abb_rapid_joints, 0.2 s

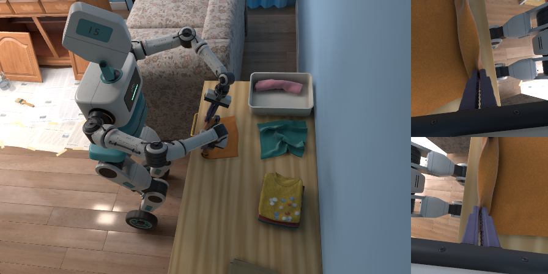R joints 94 24 -112 72 -50 79 -49, 450 -85 46, -41 28 -87, 91 0 -42, 5. L joints 93 25 -111 74 -51 79 -48, 442 90 43, -41 -28 -87, -90 0 43, 4. Torso joints 304. Base. Camera 768 -1082 1493, -18 58 -79, 98 14 -11
T_ROB_R: MoveAbsJ [93.8,23.8,-112.0,71.8,-50.0,78.7,-48.6], vmax, fine, tool0;
T_ROB_R: g_MoveTo 4.9;
T_ROB_L: MoveAbsJ [93.2,25.3,-111.3,73.8,-51.1,78.8,-47.9], vmax, fine, tool0;
T_ROB_L: g_MoveTo 4.5;
Set_torso [304.4];
Set_base [0.0,0.0,0.0];

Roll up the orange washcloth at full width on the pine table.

T_ROB_R: MoveAbsJ [90.3,18.2,-111.0,58.2,-45.8,87.7,-52.9], vmax, fine, tool0;
T_ROB_R: g_MoveTo 4.8;
T_ROB_L: MoveAbsJ [89.8,20.3,-110.3,61.0,-47.0,87.5,-52.1], vmax, fine, tool0;
T_ROB_L: g_MoveTo 5.0;
